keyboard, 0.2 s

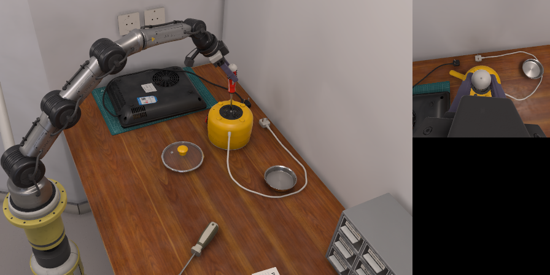R 119 899 1265, 55 81 19, 23 7 -97, 33. Camera 1934, 2 69 73, 100 -3 0

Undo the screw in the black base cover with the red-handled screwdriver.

> s1 i1 e14 x33
